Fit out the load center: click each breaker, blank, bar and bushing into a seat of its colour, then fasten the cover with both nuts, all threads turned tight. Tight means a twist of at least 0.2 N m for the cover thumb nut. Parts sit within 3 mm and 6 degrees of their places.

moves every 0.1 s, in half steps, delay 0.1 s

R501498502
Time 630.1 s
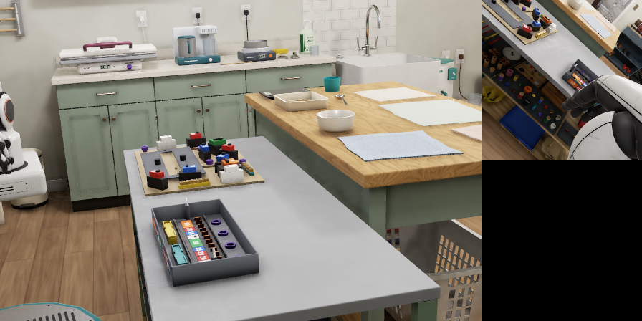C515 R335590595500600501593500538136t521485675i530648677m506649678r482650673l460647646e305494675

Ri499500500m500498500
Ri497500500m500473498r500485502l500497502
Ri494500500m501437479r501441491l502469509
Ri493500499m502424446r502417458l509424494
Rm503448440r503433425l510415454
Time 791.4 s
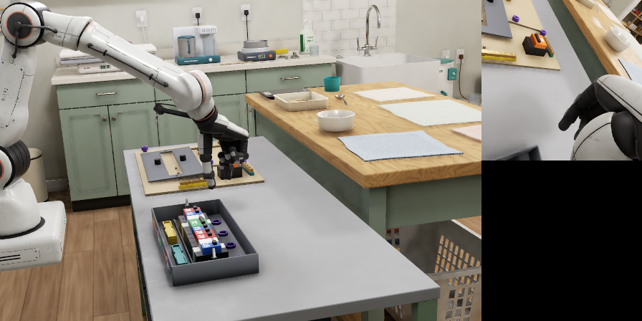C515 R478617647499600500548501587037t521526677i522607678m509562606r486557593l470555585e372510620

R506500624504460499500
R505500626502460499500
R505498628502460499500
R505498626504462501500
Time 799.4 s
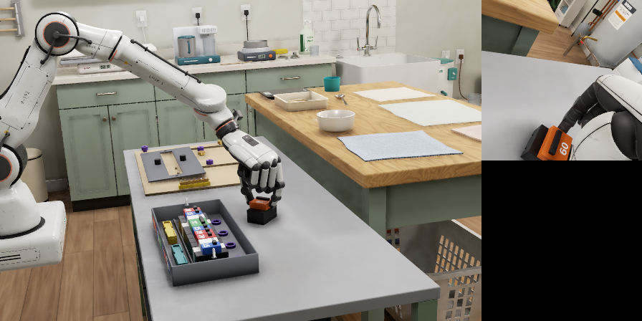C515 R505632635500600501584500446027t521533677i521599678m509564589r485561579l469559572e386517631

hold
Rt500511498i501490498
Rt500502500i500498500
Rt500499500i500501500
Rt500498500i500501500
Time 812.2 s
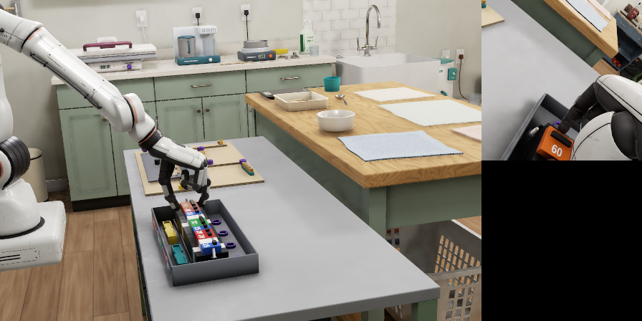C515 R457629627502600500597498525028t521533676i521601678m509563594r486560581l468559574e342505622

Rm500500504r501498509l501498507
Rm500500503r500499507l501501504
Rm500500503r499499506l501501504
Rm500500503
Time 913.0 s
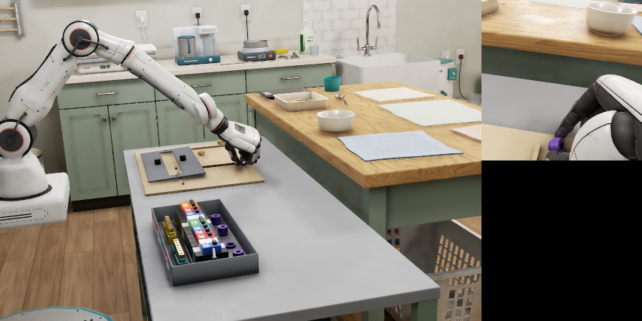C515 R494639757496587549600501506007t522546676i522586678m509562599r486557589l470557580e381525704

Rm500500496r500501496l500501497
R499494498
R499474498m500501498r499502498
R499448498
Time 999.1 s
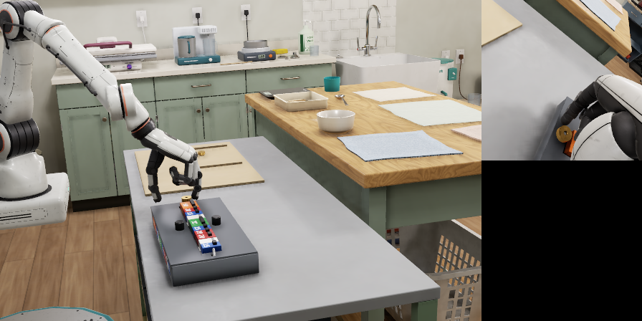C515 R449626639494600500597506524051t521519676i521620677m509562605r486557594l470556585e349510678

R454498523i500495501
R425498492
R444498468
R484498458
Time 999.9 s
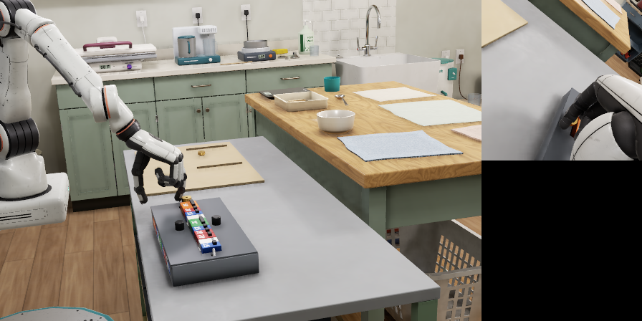C515 R440626638494600500597505524046t521518676i521609678m509562605r486557594l470556585e343508680

R532498511i500509500
R535498499i499511500
R532498490i498511500
R526498486i498508500
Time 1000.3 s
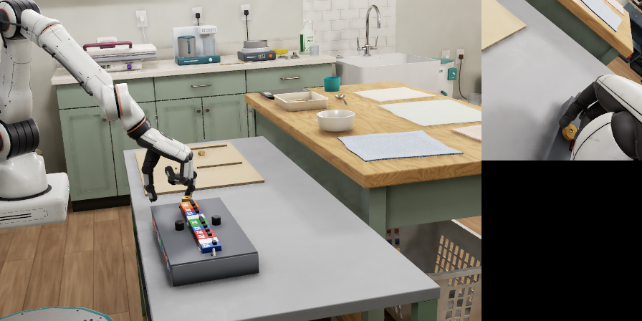C515 R446626640494600500597506524049t522519676i523616678m509562605r486557594l470556585e347509679

R510500509i499502500
R489498534i500496500
R454496525i500495500
R425496494
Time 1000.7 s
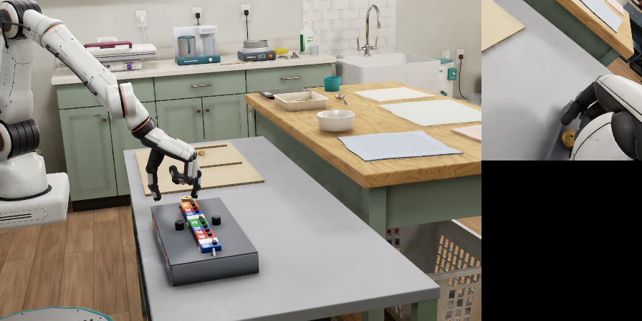C515 R447626643494600500597506524050t521519676i521617678m509562605r486557594l470556585e347509680

R445498466i500498500
R485500457
R509502475
R515500506
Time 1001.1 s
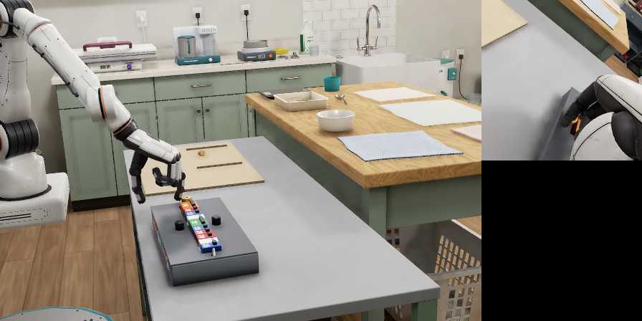C515 R438626636495600500597505523048t521518676i521613678m509562605r486557594l470556585e342508681

R519498522i500503500
R527498522i500506500
R532498511i500509500
R535498501i499511500
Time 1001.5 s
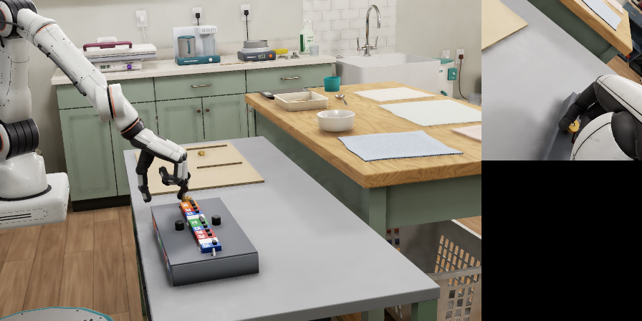C515 R442626640494600500597506524045t522519676i523608678m509562605r486557594l470556585e344508680

R532498490i498510500
R527498485i498507500
R515500490i498501500
Ri500497500
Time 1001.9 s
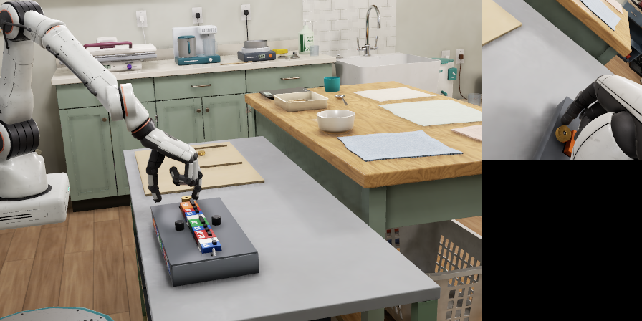C515 R449626638494600500597506524051t521519676i521620678m509562605r486557594l470556585e349510678

Ri500495500
Ri501496500
R499498504
R494498521
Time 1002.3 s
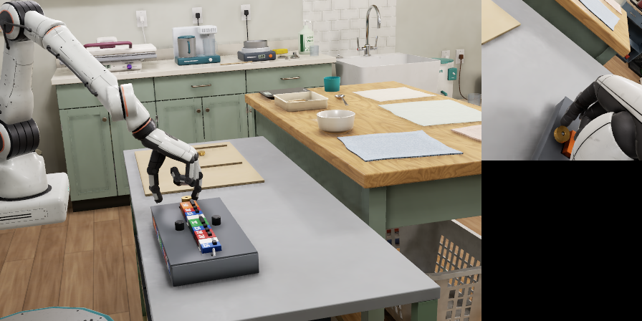C515 R449626638494600500597506523049t521518676i521615678m509562605r486557594l470556585e349510678

R484498537
R452498522
R425498492
R443498466
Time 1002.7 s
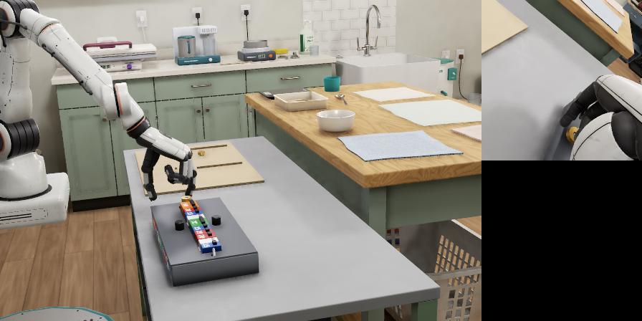C515 R442626642495600499597505523048t521519676i521615678m509562605r486557594l470556585e345508681

R483498456
R510500478
R517500507
R519500522
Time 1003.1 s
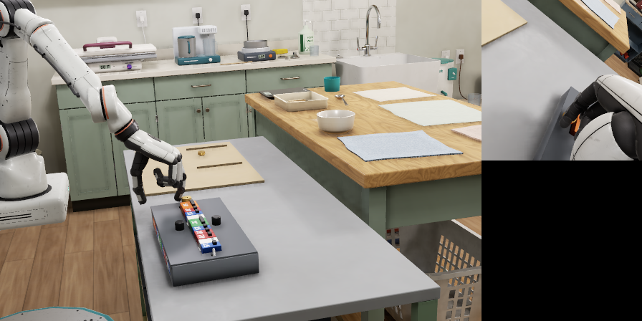C515 R439626637495600500597505524046t521519676i522611678m509562605r486557594l470556585e343508680

R525498521i499506501
R532498511i499509501
R535498499i499510500
R532498490i498509500
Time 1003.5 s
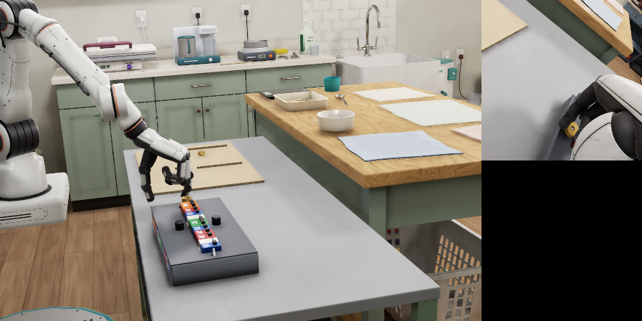C515 R444626640494600500597506524046t522519676i523611678m509562605r486557594l470556585e345508680

R526498486i498507500
R510498509
R491498533i500497500
R454498523i501495500
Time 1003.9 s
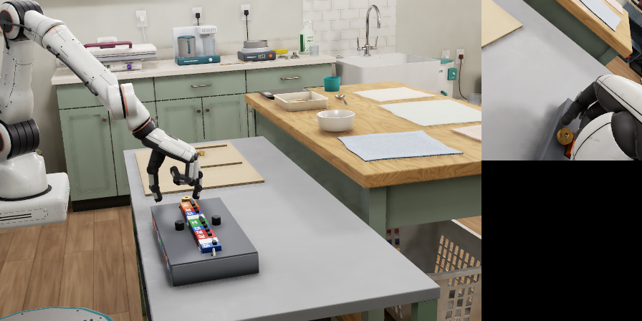C515 R448626641494600500597506524051t521519676i521620678m509562605r486557594l470556585e349510678

R425498492
R442498468
R482498458i500499500
R508500477
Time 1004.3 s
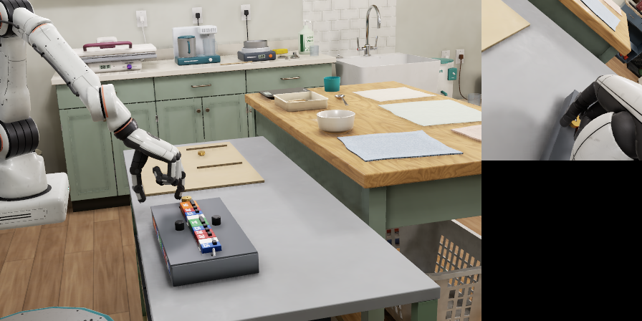C515 R438626638496600499597505523049t521518676i522615678m509562605r486557594l470556585e341507682

R515500506
R521498520
R528498520i499505500
R532498511i499509500
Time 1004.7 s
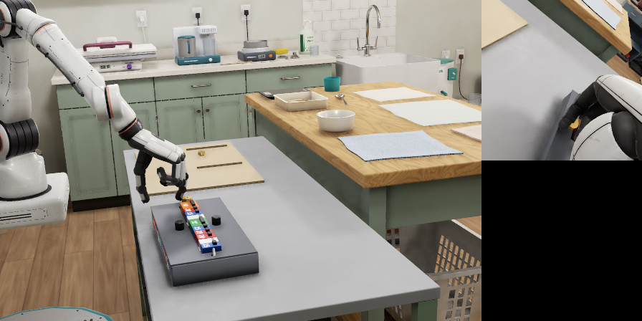C515 R441626639494600500597506524044t521518676i522607678m509562605r486557594l470556585e344508680

R533498501i498511500
R532498490i498511500
R526498486i498507500
R510500509i499502500
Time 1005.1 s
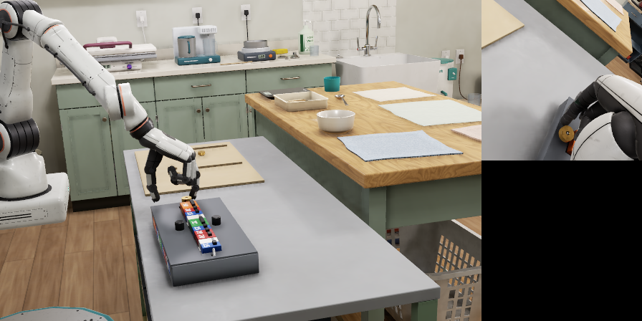C515 R448626639494600500597506524050t522519676i521619678m509562605r486557594l470556585e348509679

R489498532i500497500
R452496522i501495500
R425496492
R444498468
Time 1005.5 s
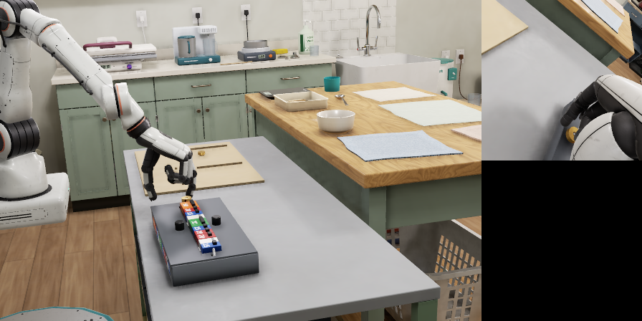C515 R442626642494600499597506524049t521519676i521616678m509562605r486557594l470556585e345508681

R482500458
R508502477
R515500506
R521498520
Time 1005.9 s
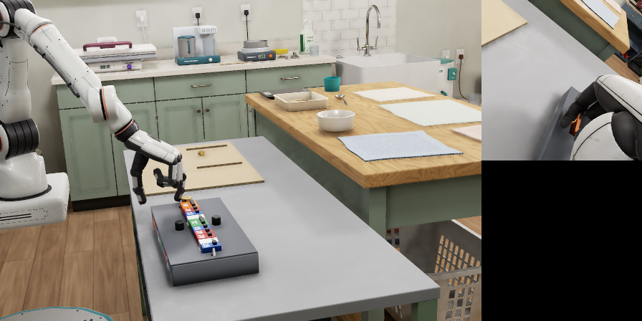C515 R439626637495600500597505524046t521518676i522611678m509562605r486557594l470556585e343508680

R526498519i499506500
R532498511i499509500
R535498501i498511500
R534498490i498511500
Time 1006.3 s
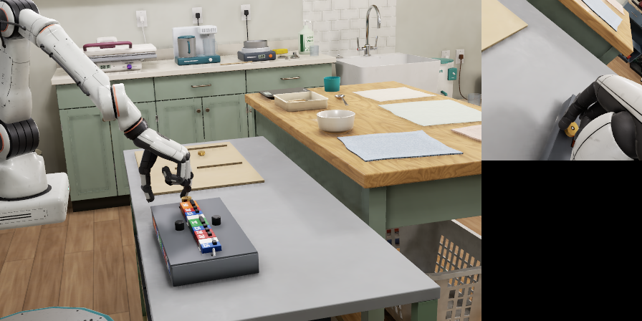C515 R444627640494600500597506524046t522519676i523610678m509562605r486557594l470556585e345509680

R529498485i498508500
R515498490i499502500
Ri500497500
Ri501495500
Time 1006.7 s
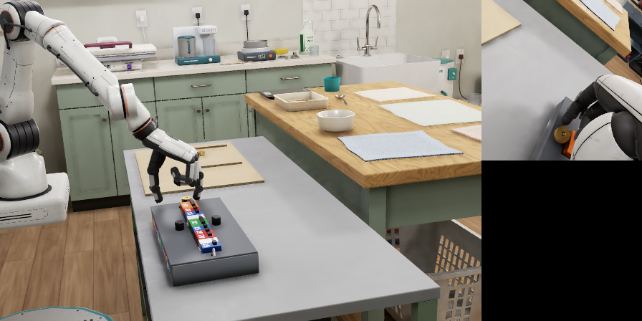C515 R449626638494600500597506524051t521519676i521620678m509562605r486557594l470556585e349510677

hold
R497500503
R492500521
R484498537
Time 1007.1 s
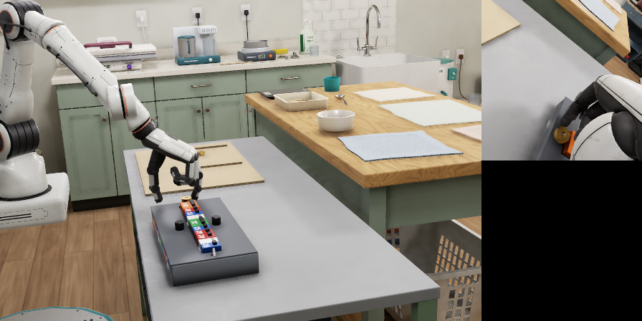C515 R449626638494600500597506523049t521518676i522615678m509562605r486557594l470556585e349510678

R454498523
R427498493
R445498466
R483498456
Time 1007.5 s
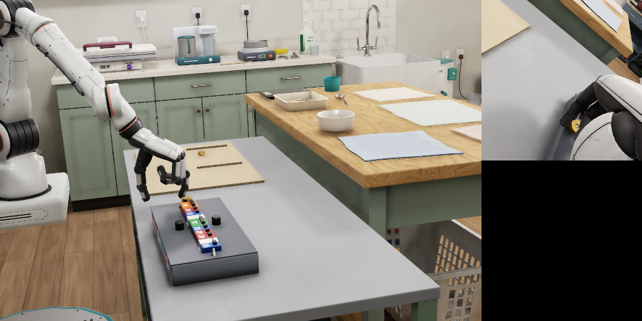C515 R438626641495600499597505523048t521518676i522615678m509562605r486557594l470556585e342507682

R508500477
R515500506
R519500520
R525498521i499505500
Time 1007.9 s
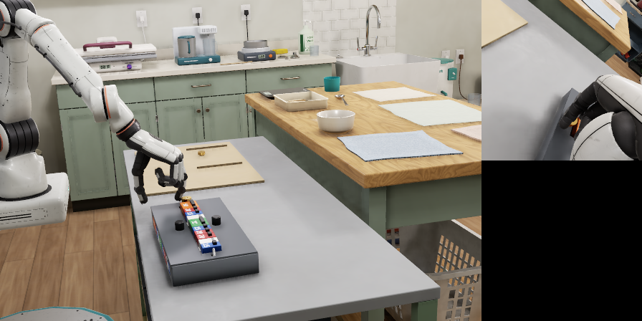C515 R440626638494600500597505524046t521518676i522609677m509562605r486557594l470556585e343508680

R532498513i499509501
R535498501i498510501
R532498490i498509500
R526498486i498506500
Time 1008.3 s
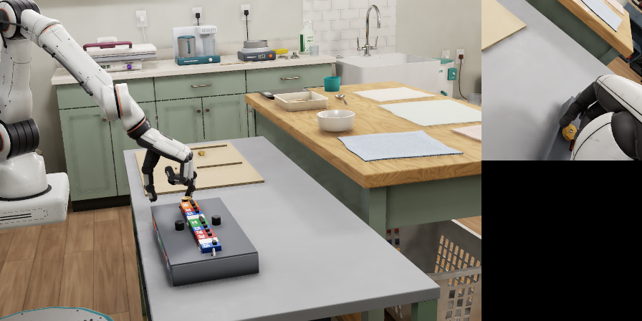C515 R446626640494600500597506524049t522519676i522616678m509562605r486557594l470556585e346509679

R510500509
R491498533i500497500
R454496523i501495500
R425496492
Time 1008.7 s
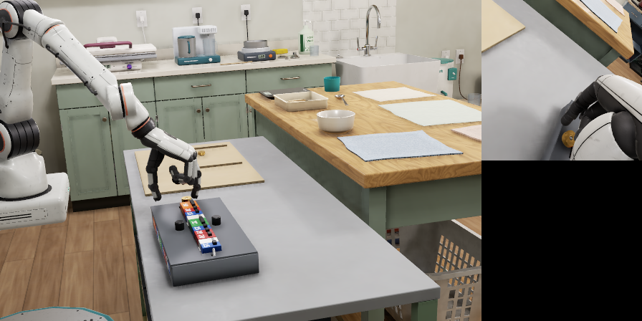C515 R447626643494600500597506524050t521519676i521617678m509562605r486557594l470556585e347509680

R443498466
R484500458
R508502477
R515500506
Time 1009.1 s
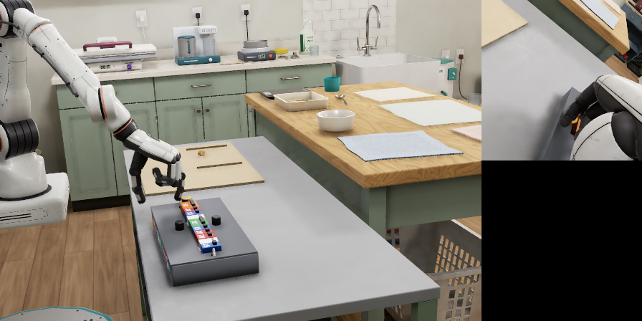C515 R438626636495600500597505523048t521518676i522614678m509562605r486557594l470556585e342508681

R519498520
R527498522i500505500
R532498513i499509500
R535498501i498510500
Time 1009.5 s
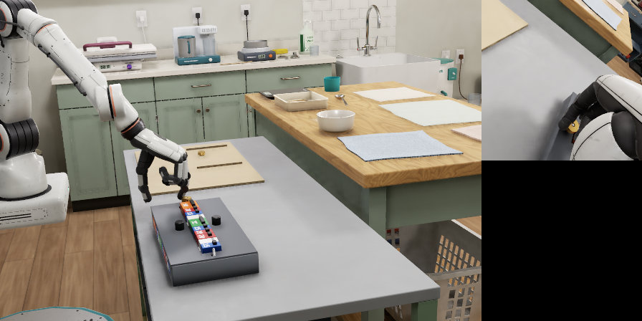C515 R443626640494600500597506524045t521519676i523609678m509562605r486557594l470556585e344508680

R532498490i498509500
R526498486i498506500
R510500509
R489498532i500497500
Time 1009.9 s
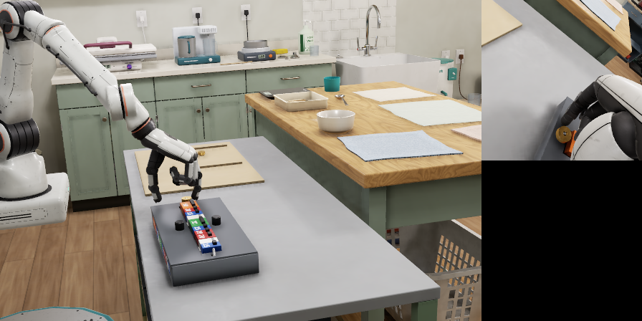C515 R449626639494600500597506524050t521519676i521619678m509562605r486557594l470556585e349510678

R452496522i501496500
R425496492
R446498469
R484500458i500499500
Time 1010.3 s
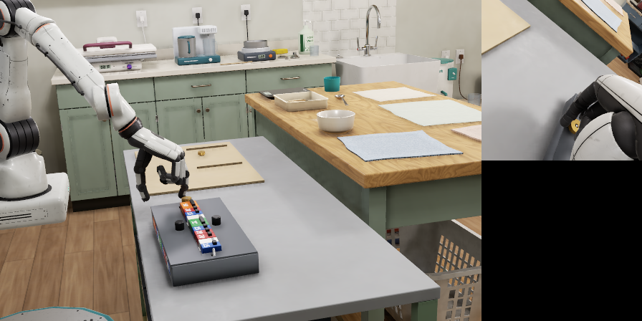C515 R438626641495600499597505523049t521518676i521615678m509562605r486557594l470556585e342507682

R508502477
R515500506
R519498520
R525498521i500505500
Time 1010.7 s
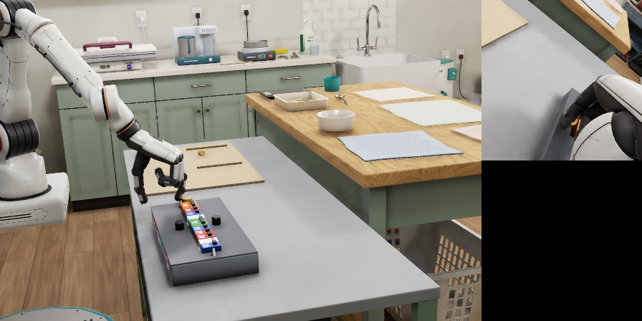C515 R440626638494600500597506524045t521518676i522609678m509562605r486557594l470556585e343508680

R532498511i499509500
R535498501i499510500
R532498490i498510500
R527498485i498507500
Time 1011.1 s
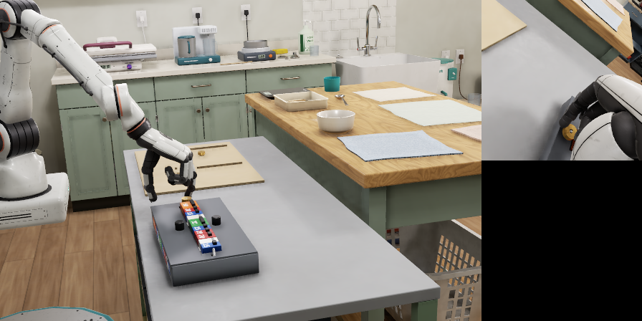C515 R446626640494600500597506524048t522519676i522615678m509562605r486557594l470556585e346509679

R515500490
Ri500497500
Ri500496500
Ri501496500
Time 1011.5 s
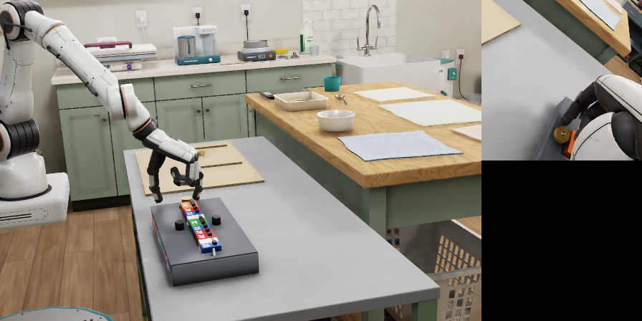C515 R449627638494600500597506524050t521519676i521617678m509562605r486557594l470556585e349510677

R499498504
R495498519i500499500
R484498535
R452498522
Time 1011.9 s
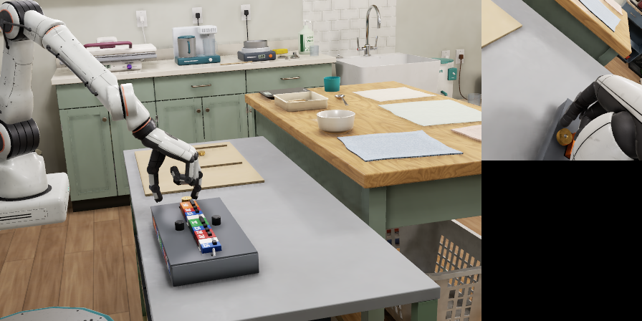C515 R448627641494600500597506524048t521518676i521615678m509562605r486557594l470556585e349510678

R425496492
R445498466
R483500456
R508502477
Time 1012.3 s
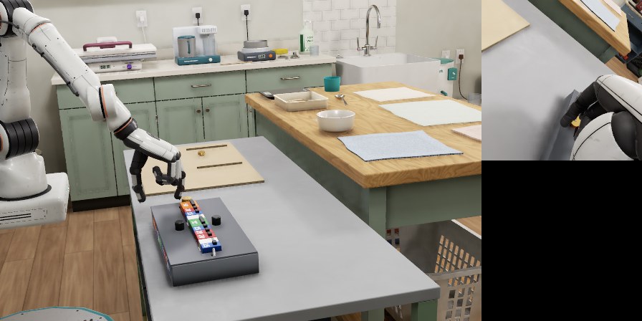C515 R438626638496600499597504523048t521518676i521615678m509562605r486557594l470556585e341507682

R515500506
R519500522
R527500522i500505500
R532500513i500509501
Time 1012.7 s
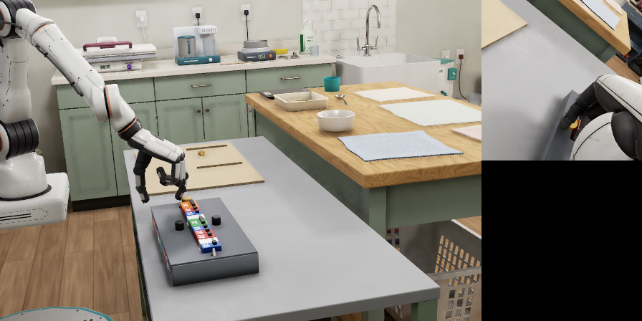C515 R441626639495600500597505523044t521518676i522606677m509562605r486557594l470556585e344508680

R535500501i499512501
R534500490i498513501
R528500487i498510500
R510500509i499503500
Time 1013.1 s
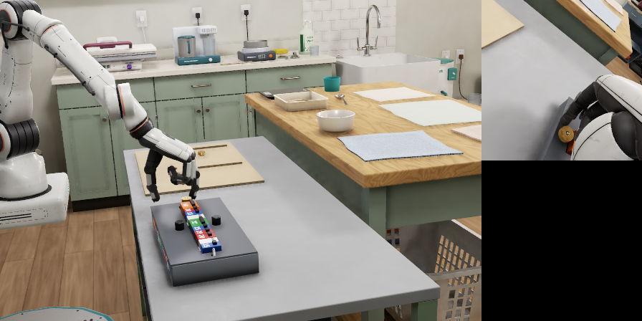C515 R448626639494600500597506524050t522519676i521619678m509562605r486557594l470556585e348509679

R489498532i500496500
R452496522i500494500
R425496492
R444498468
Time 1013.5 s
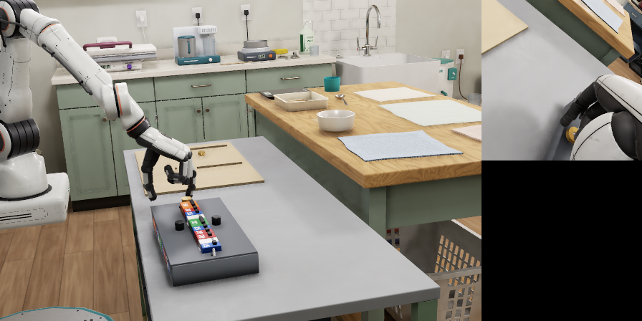C515 R442626642494600499597506524049t521519676i521616678m509562605r486557594l470556585e345508681

R484500458
R508500477
R515500504
R519500520
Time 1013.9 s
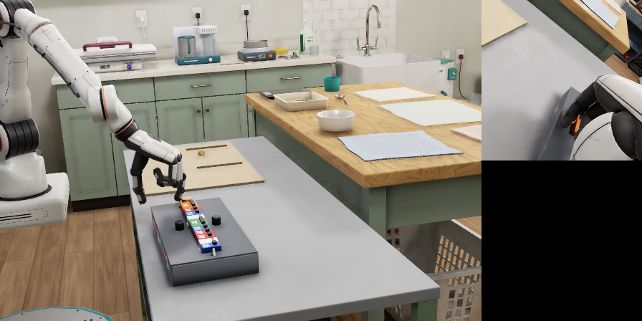C515 R439626637495600500597505524047t521518676i521611678m509562605r486557594l470556585e343508680

R527500522i500506500
R532500513i500510500
R535500501i499513500
R532500490i498512500
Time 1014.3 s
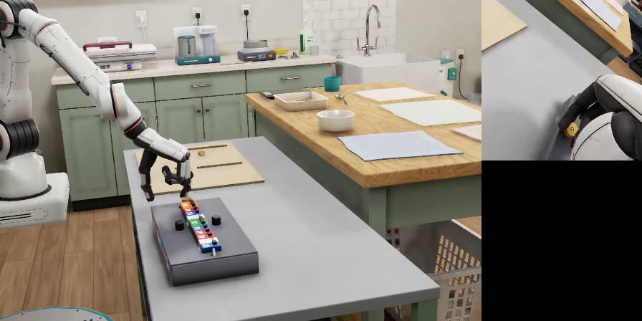C515 R444626640494600500597506524045t522519676i523609678m509562605r486557594l470556585e345508680

R526500486i498509500
R510500509i499502500
R489498532i500496500
R454496523i500495500
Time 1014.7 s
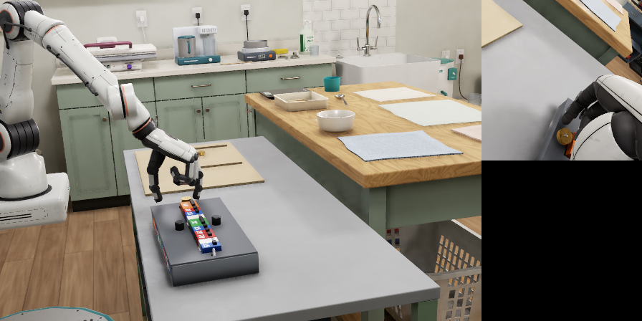C515 R448627641494600500597506524051t521519676i521620678m509562605r486557594l470556585e349510678

R425496494i500496500
R442498468
R482500458
R508500477
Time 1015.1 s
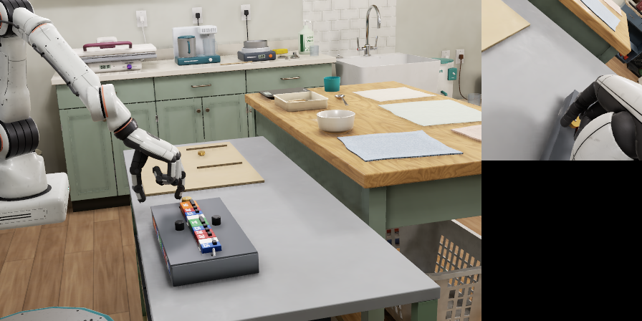C515 R438626638496600499597505523049t521518676i521615678m509562605r486557594l470556585e341507682

R515500506
R519500520i500502500
R527500522
R532500513i500509501
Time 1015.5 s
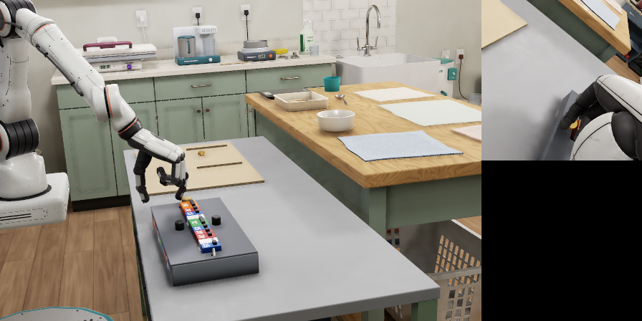C515 R441626639494600500597505523044t521518676i522607677m509562605r486557594l470556585e344508680

R535502501i499512501
R532502490i499512501
R527500485i498510500
R515498490
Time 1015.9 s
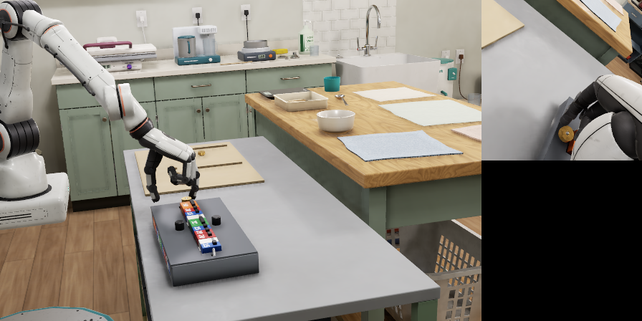C515 R448626639494600500597506524050t522519676i522618678m509562605r486557594l470556585e348509679

Ri500497500
R500498500i500494500
hold
hold
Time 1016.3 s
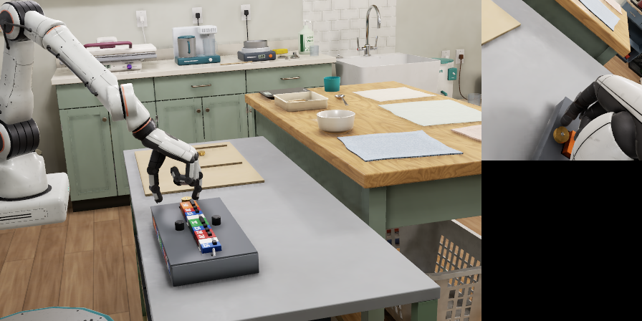C515 R449626638494600500597506524049t521518676i521616678m509562605r486557594l470556585e349510678

hold
R492498523
R481498538
R451498522
R426498490
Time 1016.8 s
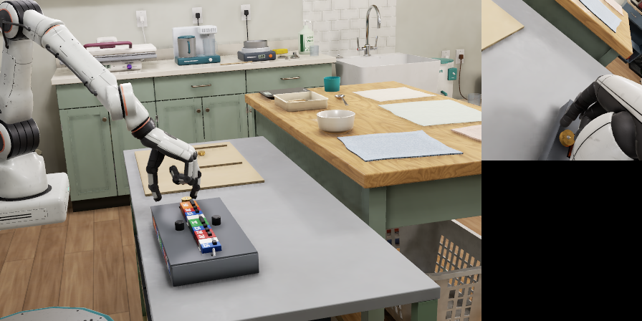C515 R447626642494600500597506524048t521518676i521615678m509562605r486557594l470556585e347509680

R447498467
R486500459
R510502480
R514500508
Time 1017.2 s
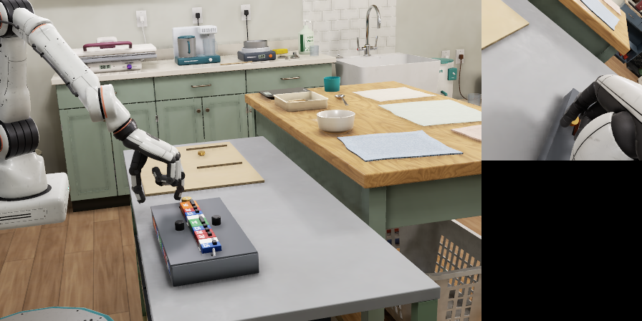C515 R438626637495600500597505523048t521518676i521615678m509562605r486557594l470556585e342508681

R519500522
R528500520i500505500
R532500511i500509500
R535500499i499511500
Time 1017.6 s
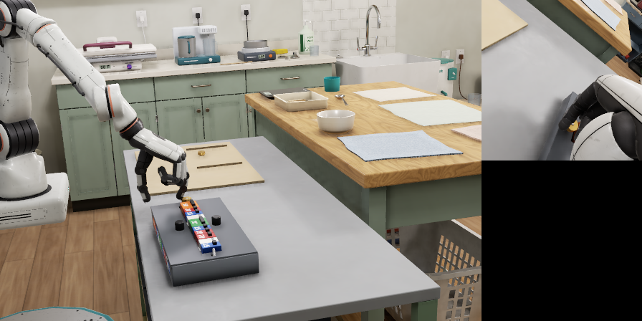C515 R441626639495600500597505523045t521518676i522607678m509562605r486557594l470556585e344508680

R532500488i498512500
R526498488
R507500512i499501500
R487498534i500497500
